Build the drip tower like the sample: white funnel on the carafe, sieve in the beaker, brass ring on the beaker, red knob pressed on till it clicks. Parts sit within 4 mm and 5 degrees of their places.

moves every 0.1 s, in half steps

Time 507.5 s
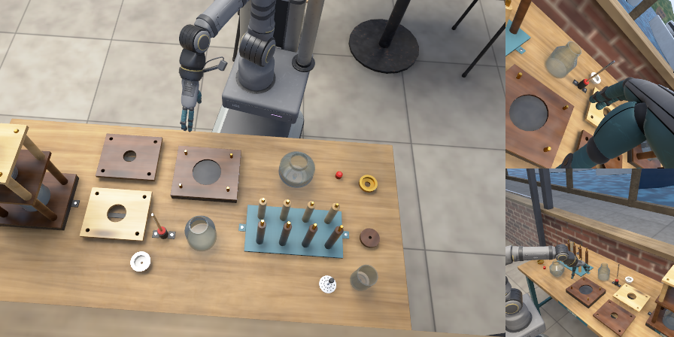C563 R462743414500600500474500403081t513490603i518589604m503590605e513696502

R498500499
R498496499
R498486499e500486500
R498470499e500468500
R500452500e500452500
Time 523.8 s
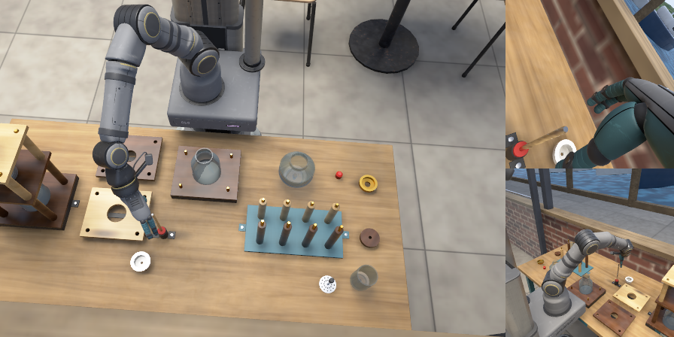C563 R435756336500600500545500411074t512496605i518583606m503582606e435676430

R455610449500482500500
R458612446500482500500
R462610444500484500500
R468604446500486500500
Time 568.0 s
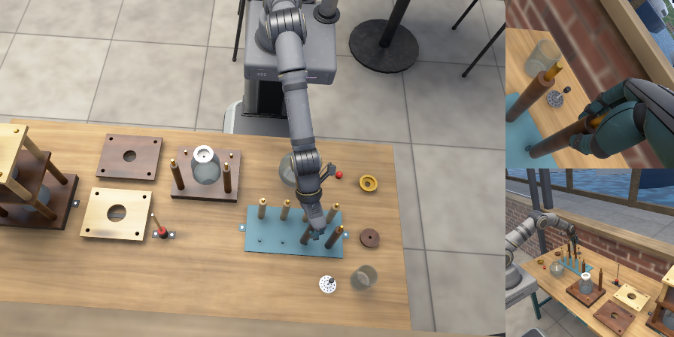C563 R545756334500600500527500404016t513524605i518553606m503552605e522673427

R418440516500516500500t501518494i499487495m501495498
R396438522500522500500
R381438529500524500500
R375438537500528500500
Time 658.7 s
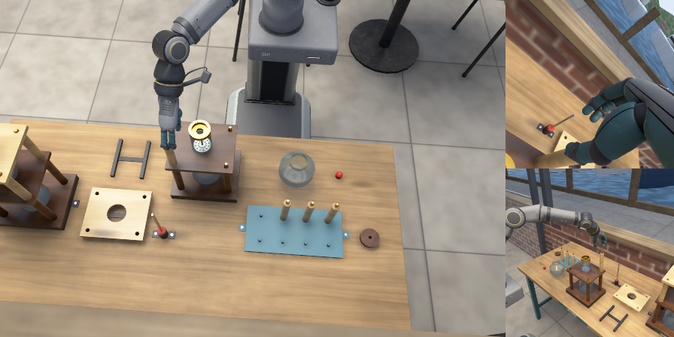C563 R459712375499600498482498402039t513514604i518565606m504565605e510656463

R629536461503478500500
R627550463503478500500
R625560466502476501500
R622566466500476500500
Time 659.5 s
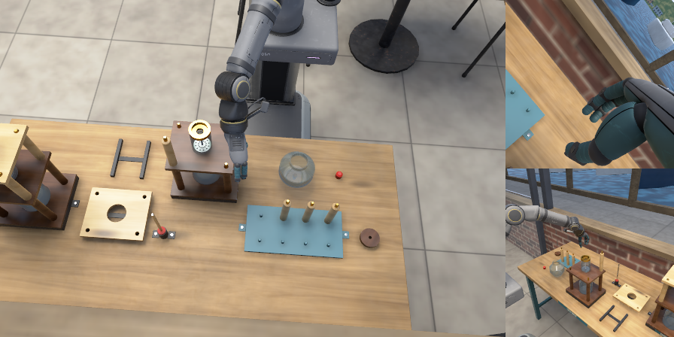C563 R499730364500600499508499400039t513514604i518565606m504565605e521658458

R616580469500478500500
R613580469500478500500
R609584471500480500500
R602586474500482500500
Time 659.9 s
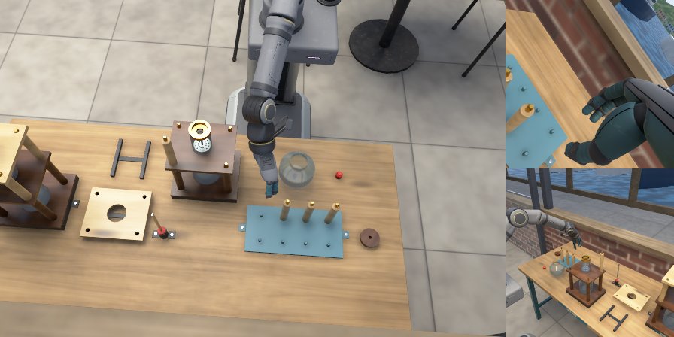C563 R518743358500600500520500402039t513514604i518565606m504565605e525664453

R586584479500484500500
R565580483500488500500
R539572491
R519568494
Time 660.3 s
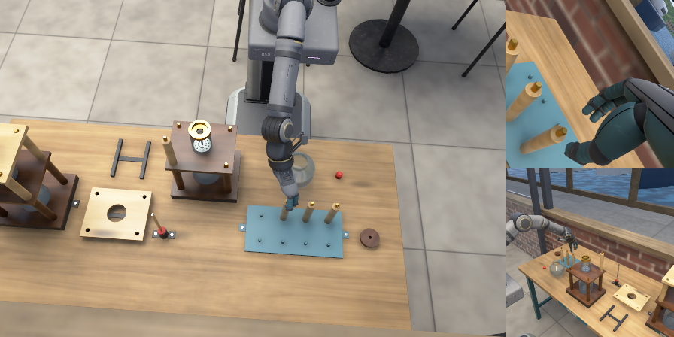C563 R530757355500600500528500404039t513514604i518565606m504565605e528672448

R506562499
R500560500
R500558500
R498554499
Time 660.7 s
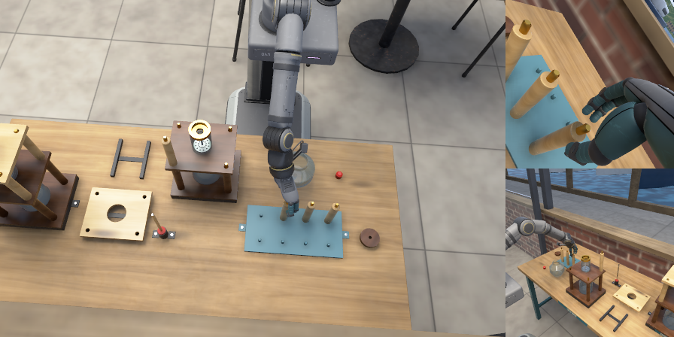C563 R531767355500600500528500404039t513514604i518565606m504565605e527678445

R497540500
hold
hold
hold
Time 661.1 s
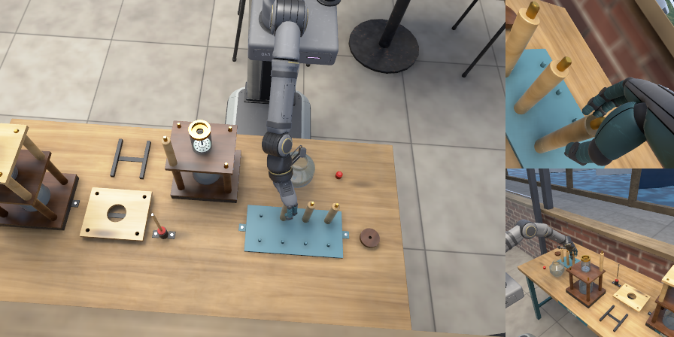C563 R531772355500600500528500404039t513514604i518565606m504565605e525682444

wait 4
R499498502
hold
hold
hold
Rt500503500i500497500m500497500
Rt500505500i500494500m500495500
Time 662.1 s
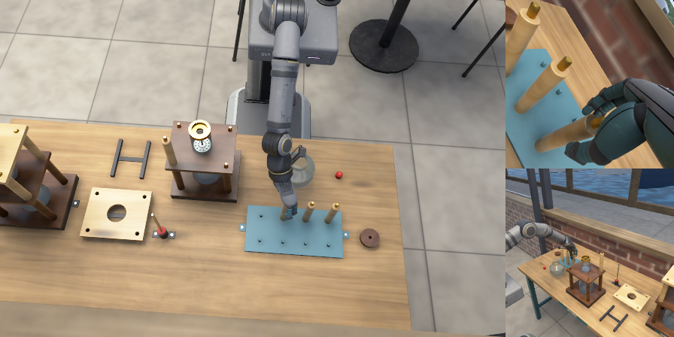C563 R530772355500600500528500404036t513515604i518564606m504564605e525681444

Rt500505500m500495500
Rt500504500i500494500m500495500
Rt500504500i500494500m500495500
Ri500494500m500495500
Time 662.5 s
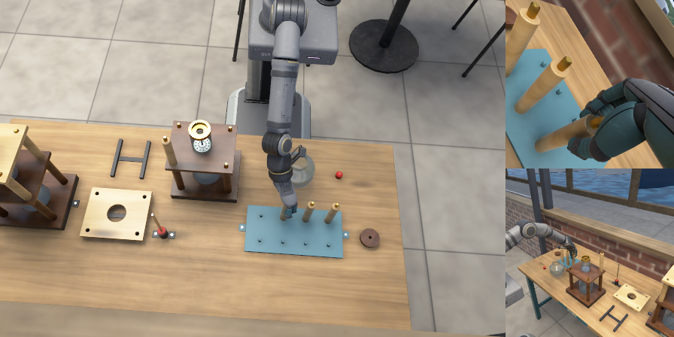C563 R530772355500600500528500404024t513520604i518556606m504557605e525681444

Rt500504500i500494500m500495500
Rt500504500i500494500m500495500
Rt500499500i500499500m500495500
Rm500495500
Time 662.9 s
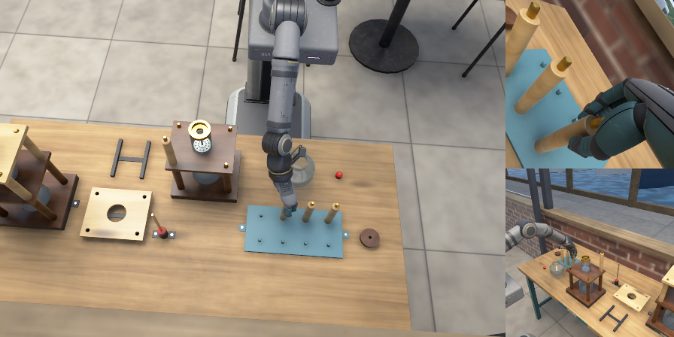C563 R530772355500600500528500404019t513520605i518553606m504552605e525681444

Rm500495500
Rt500506499i499495498m500499499
Rt501512498i499492498m500499499
Rt500511498m500500499
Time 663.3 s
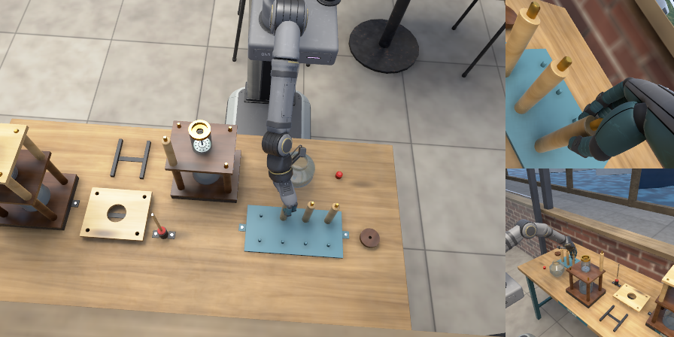C563 R530772355500600500528500404017t513521605i518552606m503550605e525681444

Rt501511498i500493498m500498499
Rt501511497i500491497m500497498
R498496499t501512497i500490497
R498486499i499491497
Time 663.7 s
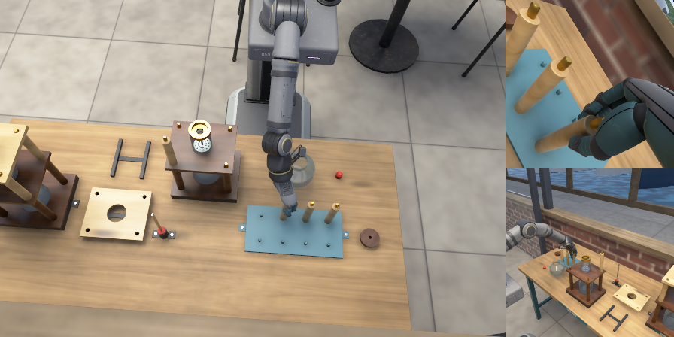C563 R530772355500600500528500404016t513522604i518551606m503550605e525681444

R498472499
R499462502
R499456502
R495448504
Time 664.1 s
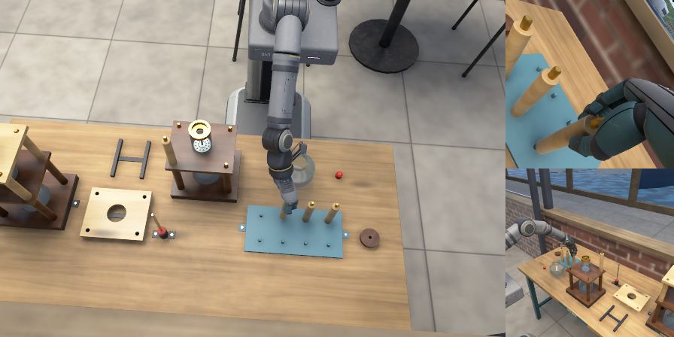C563 R530766355500600500528500404016t513522605i518552606m503550605e526678445

R491438506
R477422510
R465408517500502500500e503442530
R449398525500504500500
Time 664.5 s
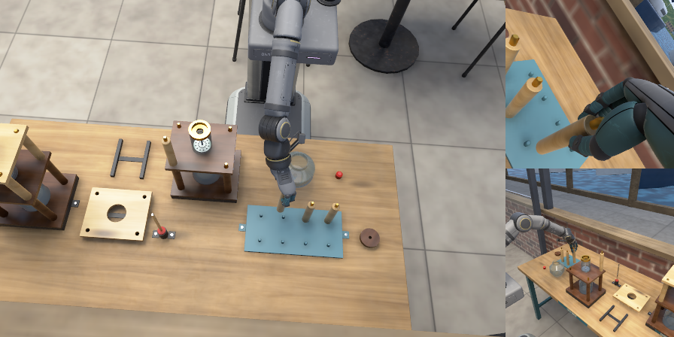C563 R527754357500600500528500404016t513522605i518552606m503550605e526671449

R441390529500506500500
R431390533501508498500t501513497i500490497
R425390534503508500500t501512497i500491497m500498500
R421394536503510500500t501514496i499490496m500497499
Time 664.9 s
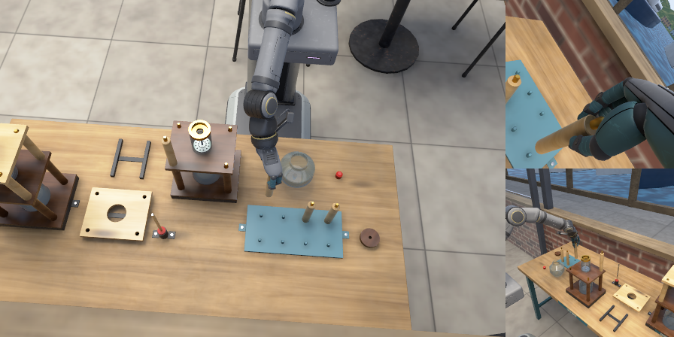C563 R516736362500600500524500403016t512522605i518551606m503550605e525660456

R420398537502510501500t501515496i499489496
R412404541500510500500t502517495i499488496m501496498
R406414542500510500500
R403432543500510500500
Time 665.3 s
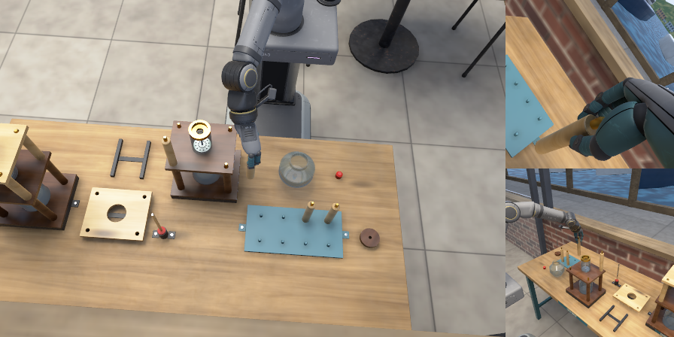C563 R502721369500600500518500402016t512522604i518551606m504550605e522653463

R405452541500510500500
R413474537500510500500
R424492531501508498500
R450502520t502511497i499490497m500497499
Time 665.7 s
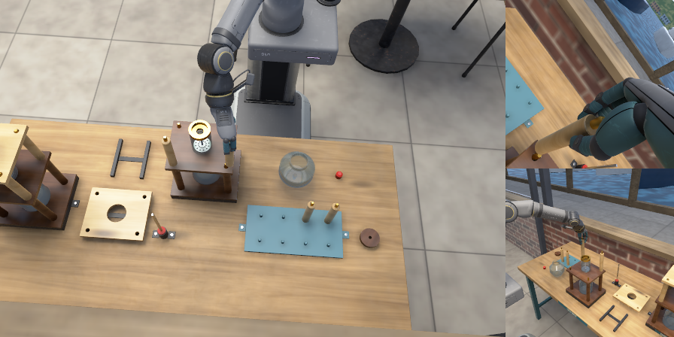C563 R488717375500600500513500401016t512522604i518551606m504550605e518650467

hold
hold
hold
hold
R500502500500502500500
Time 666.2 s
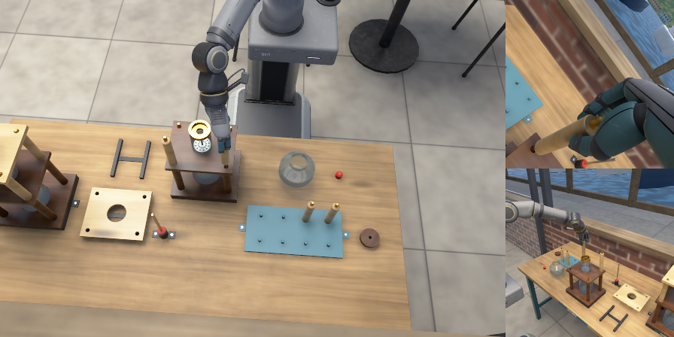C563 R486717375501600500512500401016t513522604i518551606m504550605e516651467

R499506502498502499500
R499510502
R499512502497500498500
R500514500
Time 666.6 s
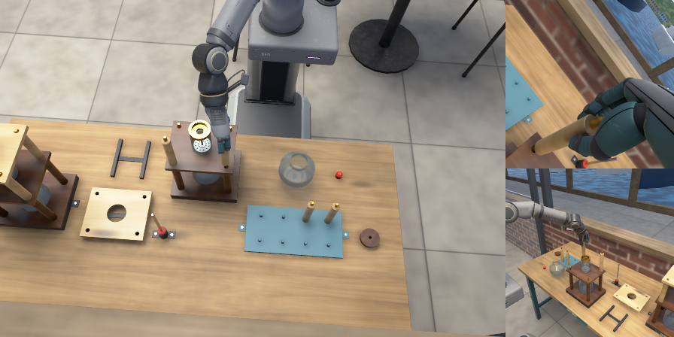C563 R486719376501600499512499401016t513522604i518551606m504550605e516651467

R500516500
R500516500
R500514500
R500514500
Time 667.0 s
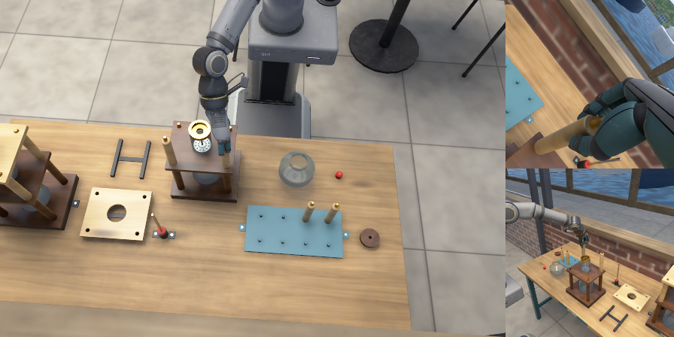C563 R486722376502600499512499401016t513522604i518551606m504550605e515651467

R498514499
R497514500
R497514500t502512497m500498500
R499514502
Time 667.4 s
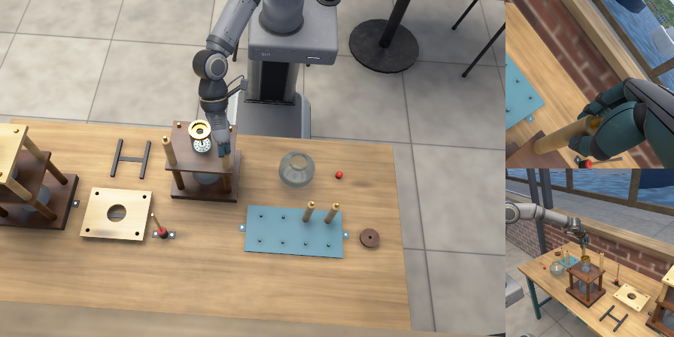C563 R486724376502600499512499401016t513522604i518551606m504550605e515651467

R500512500
R500508500
hold
Rt502513497i499490496m500498499
R500500500t502515496i499488496m500497499
Rt502516495i499488495m500497498
hold
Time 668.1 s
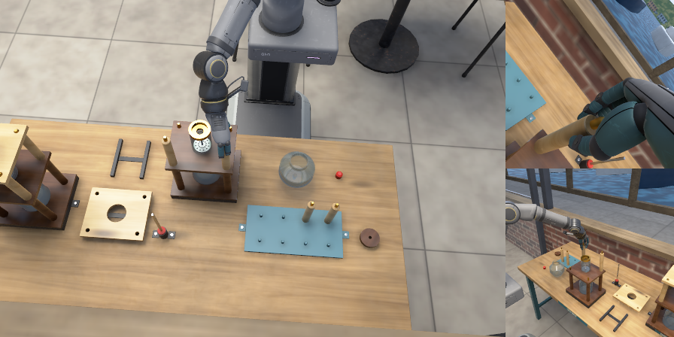C563 R486725376502600499512499401016t513522604i518551605m503550605e515652466

hold
Rm500497499
hold
Rt501513496i499489496
Rt501506499i499495499m500499500
Rt500499500i500501500m500501500
Rt500499500i500501500
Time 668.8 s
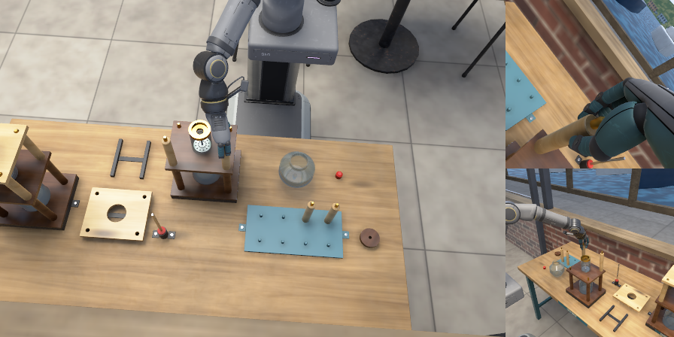C563 R486725376502600499512499401018t513521604i518553606m503551605e515652466

Rt500499500i500502500m500502500
Rt500498500i500502500m500503500
Rt500496500i500505500m500505500
Rt500495500i500507500m500508500
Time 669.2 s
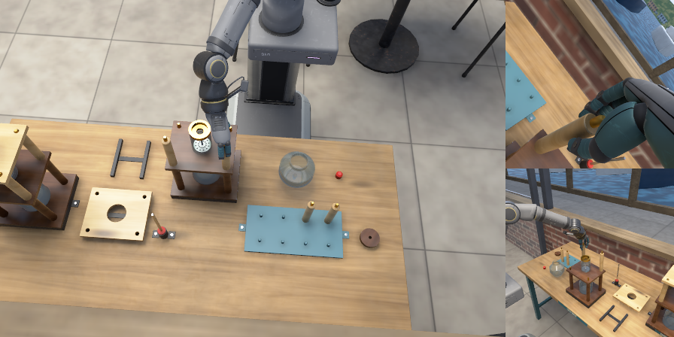C563 R486725376502600499512499401025t513518604i518557606m503555605e515652466

Rt500498500m500507500
hold
Rt500501500
Ri499500499
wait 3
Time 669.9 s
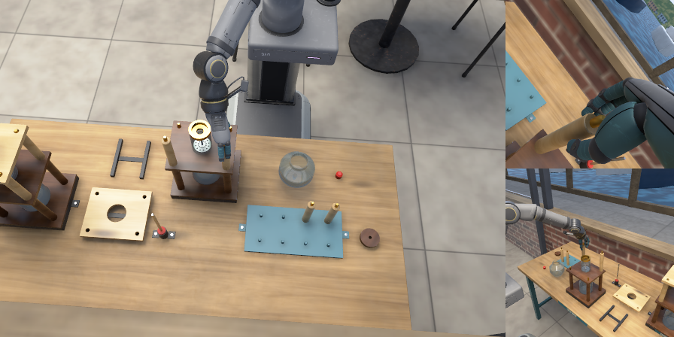C563 R486725376502600499512499401031t513517604i518561605m503561605e515652466

R498474499t500496500i500504500m500504500
R500448500
R501426498
R507422500
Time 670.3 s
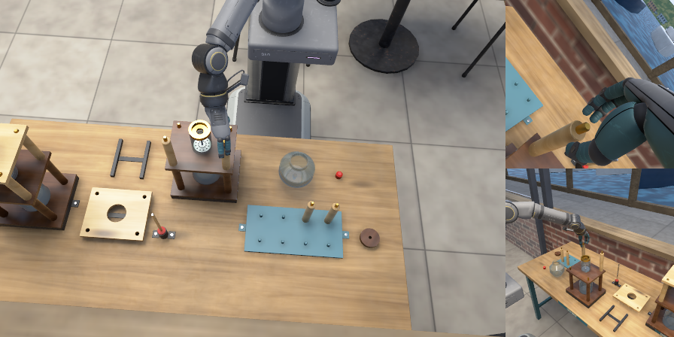C563 R486717376502600499512498401038t513514604i518564605m503565605e516650468

R538440496500498500500
R573464492500496500500
R605498483502492501500
R618526476502492501500
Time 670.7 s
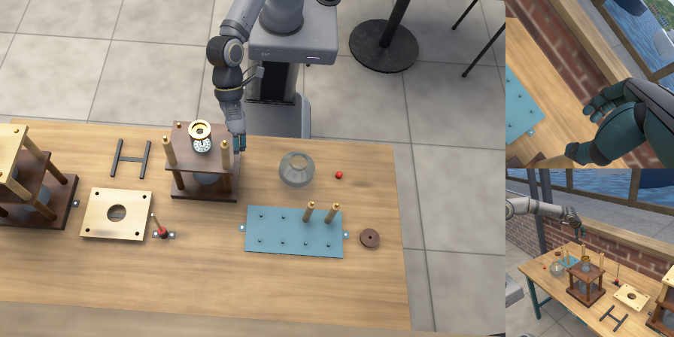C563 R498712374501600499514499401038t513514604i518565605m503565605e520648470

R619552467502490501500
R615566463500490500500
R610576460500490500500
R605580459500490500500
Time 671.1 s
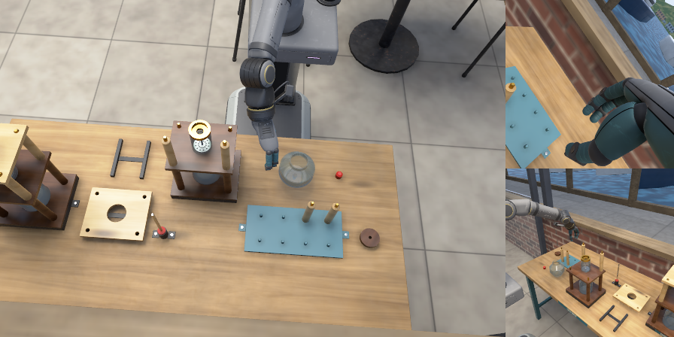C563 R516722368501600500520499402039t513514604i518565605m503565605e525650466

R604584458500490500500
R601588458500490500500
R598590458500492500500
R597594460500492500500
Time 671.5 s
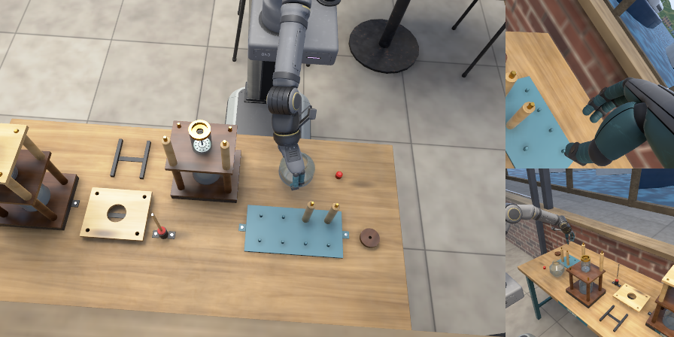C563 R533737361501600500525500403039t513514604i518565605m503565605e530658458

R590596463500494500500
R582598467500494500500
R565592473500494500500
R546586479
